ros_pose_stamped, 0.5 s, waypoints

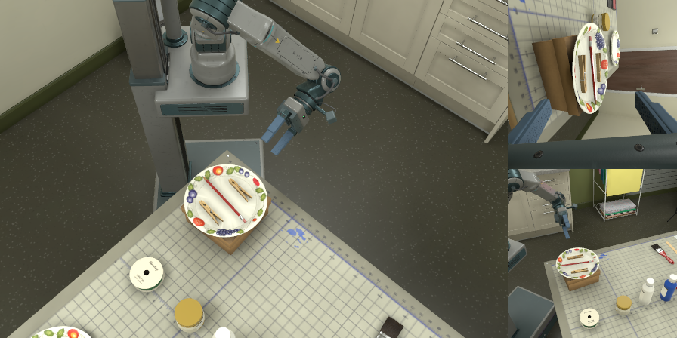R 222 -412 166, -64 -67 -38, -27 -27 92, 102. Camera 141 -1155 1223, 3 53 -85, 100 -4 1
pose: {position: {x: 0.2218, y: -0.4118, z: 0.1658}, orientation: {x: 0.771, y: -0.312, z: -0.205, w: 0.515}}
gripper: {position: 0.1023}

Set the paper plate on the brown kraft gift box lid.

pose: {position: {x: 0.2278, y: -0.4058, z: 0.1832}, orientation: {x: 0.771, y: -0.312, z: -0.206, w: 0.516}}
gripper: {position: 0.1096}
